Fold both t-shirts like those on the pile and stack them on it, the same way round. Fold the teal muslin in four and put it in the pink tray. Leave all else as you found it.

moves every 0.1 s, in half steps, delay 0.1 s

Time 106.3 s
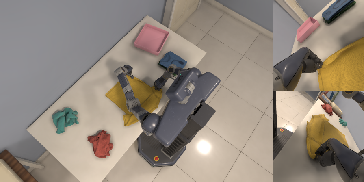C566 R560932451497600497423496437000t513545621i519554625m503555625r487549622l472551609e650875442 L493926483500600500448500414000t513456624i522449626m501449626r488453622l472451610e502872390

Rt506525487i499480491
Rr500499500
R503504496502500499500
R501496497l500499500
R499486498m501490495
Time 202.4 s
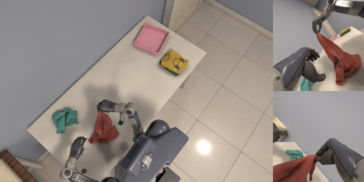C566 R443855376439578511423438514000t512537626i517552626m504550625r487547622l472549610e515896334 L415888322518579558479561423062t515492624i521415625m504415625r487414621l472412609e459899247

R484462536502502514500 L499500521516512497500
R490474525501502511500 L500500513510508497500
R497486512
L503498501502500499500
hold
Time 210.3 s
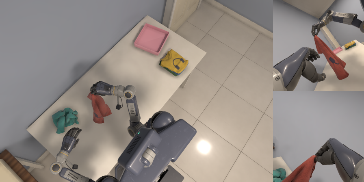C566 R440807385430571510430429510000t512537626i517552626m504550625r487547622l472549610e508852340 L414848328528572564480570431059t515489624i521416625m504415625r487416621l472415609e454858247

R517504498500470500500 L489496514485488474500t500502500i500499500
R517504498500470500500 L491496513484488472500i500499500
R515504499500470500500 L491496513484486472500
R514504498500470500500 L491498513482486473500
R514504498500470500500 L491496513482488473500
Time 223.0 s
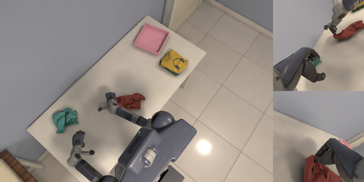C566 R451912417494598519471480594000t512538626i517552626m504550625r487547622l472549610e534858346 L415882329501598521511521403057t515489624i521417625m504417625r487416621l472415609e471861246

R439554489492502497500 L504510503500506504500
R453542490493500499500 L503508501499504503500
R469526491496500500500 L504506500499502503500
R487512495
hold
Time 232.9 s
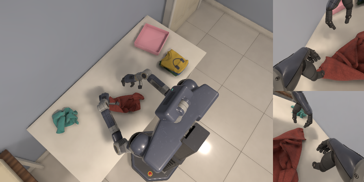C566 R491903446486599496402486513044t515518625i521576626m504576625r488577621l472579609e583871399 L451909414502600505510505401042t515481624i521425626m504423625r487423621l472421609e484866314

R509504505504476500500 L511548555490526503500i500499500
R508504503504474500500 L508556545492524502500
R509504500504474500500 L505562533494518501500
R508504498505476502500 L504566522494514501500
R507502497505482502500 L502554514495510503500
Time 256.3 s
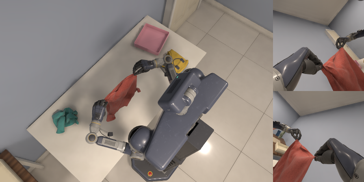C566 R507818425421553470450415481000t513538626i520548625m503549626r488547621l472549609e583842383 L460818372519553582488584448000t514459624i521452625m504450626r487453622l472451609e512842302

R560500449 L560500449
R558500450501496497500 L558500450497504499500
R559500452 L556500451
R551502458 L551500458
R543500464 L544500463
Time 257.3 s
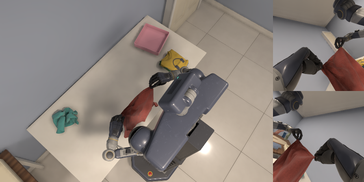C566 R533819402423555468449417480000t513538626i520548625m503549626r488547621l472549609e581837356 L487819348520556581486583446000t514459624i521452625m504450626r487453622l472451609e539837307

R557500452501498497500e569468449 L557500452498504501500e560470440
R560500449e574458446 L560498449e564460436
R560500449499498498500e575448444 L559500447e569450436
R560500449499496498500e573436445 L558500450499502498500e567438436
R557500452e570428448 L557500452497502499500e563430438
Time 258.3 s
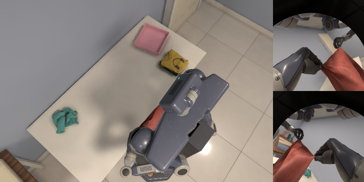C566 R560819379425557467448418477000t513538626i520548625m503549626r488547621l472549609e612812331 L512819325522557579484582445000t514459624i521452625m504450626r487453622l472451609e567813280

hold
L498500501
R502500499502500499500
L498500501
L496502502
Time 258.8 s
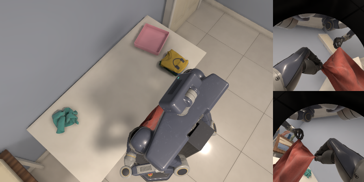C566 R559819379425557467448418477000t513538626i520548625m503549626r488547621l472549609e612812331 L512819326522557579484582445000t514459624i521452625m504450626r487453622l472451609e567813280

hold
hold
hold
hold
hold
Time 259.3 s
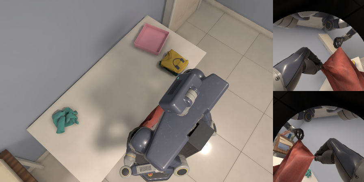C566 R559819379425558467447418477000t513538626i520548625m503549626r488547621l472549609e612812331 L512819326522557579484582445000t514459624i521452625m504450626r487453622l472451609e567813280

R498500501
hold
R498506501 L500506500
R500516500e501516502 L500516500e499516498
R501528502e503532501 L498528501e499532498
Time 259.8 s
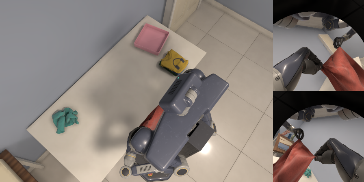C566 R559819379425558467447418477000t513538626i520548625m503549626r488547621l472549609e612812331 L512820326522557579484582445000t514459624i521452625m504450626r487453622l472451609e567813280

R500538500e501542502 L498538501e499542498
R498546501e498544501 L500546500e500544500
R498556501e498546501 L500554500e499544503
R498550501e500544500 L498550501e498544501
R500544500e501544502 L498544501e498544501
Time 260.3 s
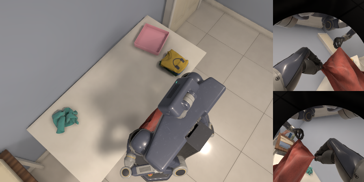C566 R559831379425558467447418477000t513538626i520548625m503549626r488547621l472549609e612823331 L512831326522557579484582445000t514459624i521452625m504450626r487453622l472451609e567824280

R500542500e501544502 L500542500e500544500
R500544500e501544502 L500544500e500544500
R500544500e501544502 L500544500e499544498
R498542501e501544502 L498542501e499544498
R498542501e499544503 L498544501e498544501
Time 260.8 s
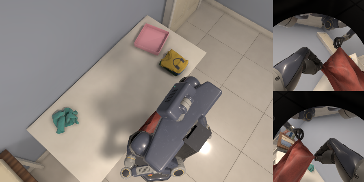C566 R559844379425557467447418477000t513538626i520548625m503549626r488547621l472549609e612836331 L512844326522557579484582445000t514459624i521452625m504450626r487453622l472451609e567836280

R500542500e498542501 L500542500e498542501
R500542500e500542500 L501540502e500542500
R500542500e501544502 L501542502e500542500
R498542501e501544502 L498544501e499544498
R498540501e501544502 L498542501e497544499
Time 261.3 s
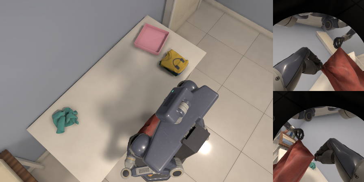C566 R559855379425557467447418477000t513538626i520548625m503549626r488547621l472549609e612848331 L512856326522557579484582445000t514459624i521452625m504450626r487453622l472451609e567848280

R500534500e501542502 L500534500e499544498
R500524500e503536501 L500522500e499536498
R500512500e501518502 L500512500e499518498
Le498504501
hold
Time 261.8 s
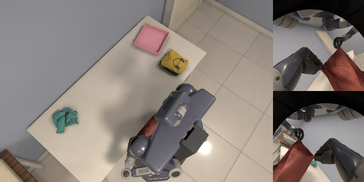C566 R559863379425558467447418477000t513538626i520548625m503549626r488547621l472549609e613857331 L512863326522557579484582445000t514459624i521452625m504450626r487453622l472451609e567858279

hold
hold
hold
hold
hold
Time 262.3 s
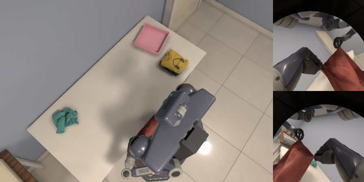C566 R559863379425558467447418477000t513538626i520548625m503549626r488547621l472549609e612857331 L512864326522557579484582445000t514459624i521452625m504450626r487453622l472451609e567858280

hold
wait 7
R497502504 L496502502
R489508510e515502513 L489508510e489498483
R477516518501498497500e518510523 L478516519497502499500e482500462
R467526527500498496500 L468524526496502500500e468510458
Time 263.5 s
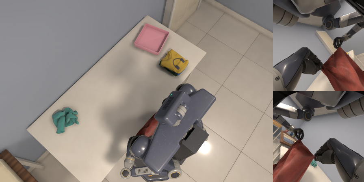C566 R558865381425558467447418477000t513538626i520548625m503549626r488547621l472549609e614857332 L510865327523558578484582445000t514459624i521452625m504450626r487453622l472451609e566858278

R457532536502500495500 L458528533495500503500e459528475
R454532538502500495500 L454530538495500503500e454540493
R454530538502500495500 L455530540494500501500e452542501
R454530538503500496500 L457530539494500501500e451540504
R455530540505500496500 L456528537495502503500
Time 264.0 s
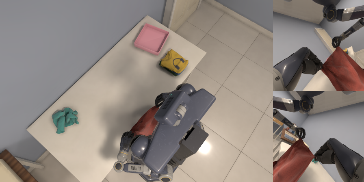C566 R546873390429562467444421475000t513538626i520548625m503549626r488547621l472549609e614867344 L499873337523562575482579441000t514459624i521452625m504450626r487453622l472451609e554866272

R455528540504500494500 L454526538495502503500
R452524539502498495500 L453526541495500503500
R452524539504498494500 L455524540495500503500
R455524540504498494500 L455524540495502503500
R455524540504498494500 L452524539495502503500
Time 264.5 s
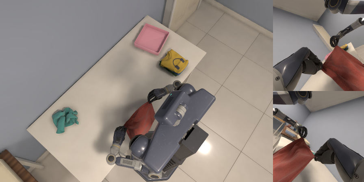C566 R533881401433566467440425472000t513538626i520548625m503549626r488547621l472549609e607878358 L487881348524566571480575437000t514459624i521452625m504450626r487453622l472451609e539877277

R453522541504498494500 L453522541493502503500
R453522541504500494500 L455522540493502503500
R453522541504498494500 L455522540493502503500
R455520540505498496500 L455520540493502503500
R452520539505498496500 L452518539495500503500
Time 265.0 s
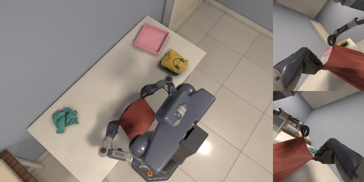C566 R520888413437571467437429468000t513538626i520548625m503549626r488547621l472549609e593885371 L474887360524571566476571433000t514459624i521452625m504450626r487453622l472451609e525885291

R452518539504498494500 L453518541495502503500
R452516539504498494500 L453518541493502503500
R453516541504498494500 L453516541493502503500
R457516539504498494500 L454514538495502503500
R466510530505500496500 L464510531495502503500
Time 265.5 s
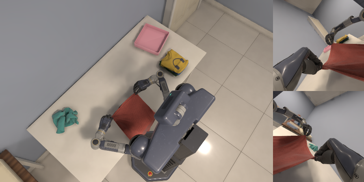C566 R507893425442575467434434465000t513538626i520548625m503549626r488547621l472549609e574886382 L460893371524575562473566430000t514459624i521452625m504450626r487453622l472451609e512886309

R476506518504500498500 L476506520
R489502510502500499500 L491502509
R499498503502500499500 L498500501
hold
hold
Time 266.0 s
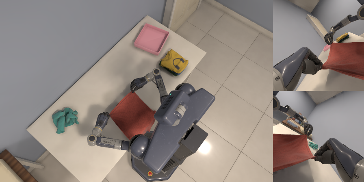C566 R502895429444577468433436463000t513538626i520548625m503549626r488547621l472549609e568885387 L456894375524576560472565429000t514459624i521452625m504450626r487453622l472451609e506885316

hold
hold
hold
L503498496
hold
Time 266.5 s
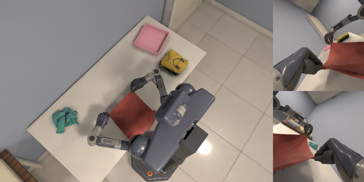C566 R502895429444577469433436463000t513538626i520548625m503549626r488547621l472549609e568885387 L456894375524576560472565429000t514459624i521452625m504450626r487453622l472451609e506885316

hold
hold
hold
hold
R501500497 L502500499
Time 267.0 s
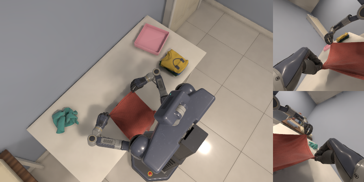C566 R502895429444577469433436463000t513538626i520548625m503549626r488547621l472549609e568885387 L456894375524576560472565429000t514459624i521452625m504450626r487453622l472451609e506885316

R501510497e496508500 L502508499e500508504
R502526499e496524500 L502524499e500524504
R502540499e498538501 L502540499e499538503
R502548499e500542500 L502550499e500542500
R502548499e500542500 L502548499e500542500
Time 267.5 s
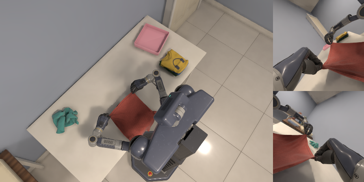C566 R502902429444577469433436463000t513538626i520548625m503549626r488547621l472549609e567890386 L456901375524576560472565429000t514459624i521452625m504450626r487453622l472451609e506890316

R501542497e498540501 L502542499e498540501
R501538497e498540501 L502538499e498540501
R502536499e498540501 L502536499e499540503
R502530499e496540502 L501530497e497540504
R502516499e496528502 L502516499e497528504
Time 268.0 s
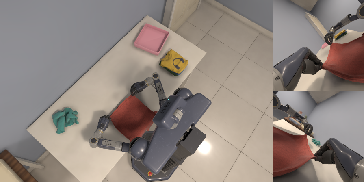C566 R502914429444577469433436463000t513538626i520548625m503549626r488547621l472549609e567902386 L456913375524576560472565429000t514459624i521452625m504450626r487453622l472451609e506901316

hold
hold
hold
hold
hold
hold
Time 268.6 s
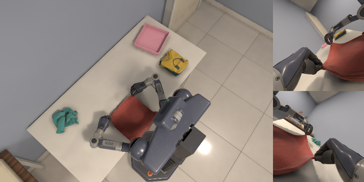C566 R502915429444577469433436463000t513538626i520548625m503549626r488547621l472549609e567905386 L456914375524576560472565429000t514459624i521452625m504450626r487453622l472451609e506905317

hold
hold
hold
R490500507 L490500507498500501500
R477502518501500497500 L477504518496500502500
R467506527502500495500 L467508527495500503500
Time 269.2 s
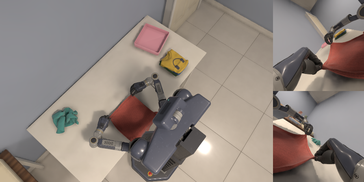C566 R501915430444577469433436463000t513538626i520548625m503549626r488547621l472549609e566905387 L454915377523577559472564428000t514459624i521452625m504450626r487453622l472451609e505905317

R461510534504500494500 L461510534493500503500
R457510536505500496500 L457512536493500503500
R457510536505500496500 L457512536495498503500
R457512536504502494500 L457512536495498503500
R457514534505502493500 L457512534493500503500
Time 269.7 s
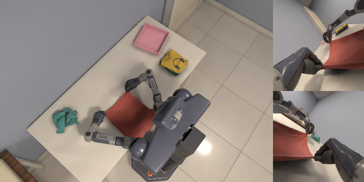C566 R490918440448580470430441461000t513538626i520548625m503549626r488547621l472549609e556901396 L443918386522581555471559425000t514459624i521452625m504450626r487453622l472451609e495901326

R458514533505500493500 L457514536493500503500
R459514535505500496500 L457516536493498503500
R459514535505502496500 L459516535493498503500
R458514533504502494500 L459514535495500503500
R458516533504502494500 L459516535495498503500
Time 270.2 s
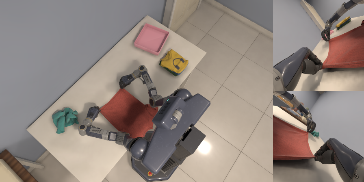C566 R478923450453584473426446460000t513538626i520549625m503549626r488547621l472549609e548894406 L431923397520585549470553421000t514459624i521452625m504450626r487453622l472451609e484894333

R459518535505504496500 L459518535494496505500
R459518535506504495500 L461518534494496505500
R462518532505504493500 L462518532493496503500
R469514524 L470516526495496503500
R479510517503504496500t504523493 L481510516
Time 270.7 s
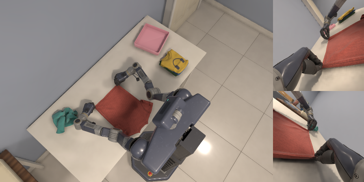C566 R467929460458588477422452460000t513538626i520549625m503549626r488547621l472549609e542885418 L420929406517588544470547417000t514459624i521452625m504450626r487453622l472451609e471884337

R492504506 L493504508498498501500
R500500500
hold
hold
L502498499
hold
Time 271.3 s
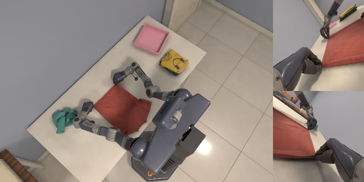C566 R464930462459588479421453460000t513539626i520549625m503549626r488547621l472549609e541882422 L418930408516589544471546416000t514459624i521452625m504450626r487453622l472451609e467880337

L502492499499500503500
L505484502493502503500
L511478508487504504500
L513472514483504506500
L517472516479506508500
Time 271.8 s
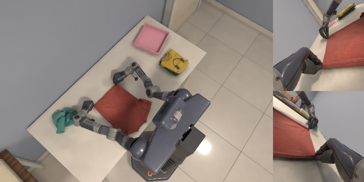C566 R464930462458588479421453460000t513539626i520549625m503549626r488547621l472549609e541882422 L418927409514592537468539414000t514459624i521452625m504450626r487453622l472451609e468880339

L519478520478506509500
L520482524478504509500
L524484526479504508500
L524488526480506510500
L524494526478506510500
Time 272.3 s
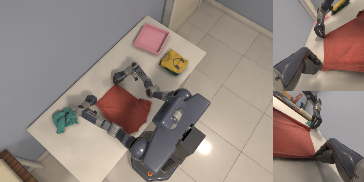C566 R464930462458588479421453460000t513539626i520549625m503549626r488547621l472549609e541882422 L424922415507598517461518410000t514459624i521452625m504450626r487453622l472451609e471879344

L524498526478504509500
L526506525479504508500
L526512525480504510500
L523516524478504510500
L522518523482504509500
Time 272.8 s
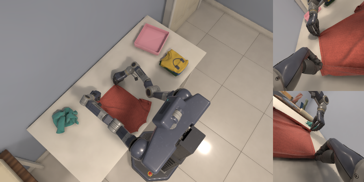C566 R464930462458588479421453460000t513539626i520549625m503549626r488547621l472549609e541882422 L429924422498600496457496410000t514459624i521452625m504450626r487453622l472451609e472874350

L520524519486502507500
L516524515490500507500
L511516508494500505500
L506508504496500502500
L504502498
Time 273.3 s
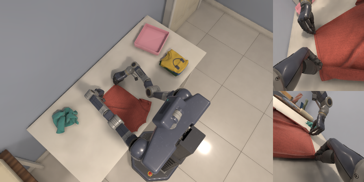C566 R464930462458588479421453460000t513539626i520549625m503549626r488547621l472549609e541882422 L433930426492598484456483412000t514459624i521452625m504450626r487453622l472451609e472868355

hold
hold
hold
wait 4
L509498500
L515498504
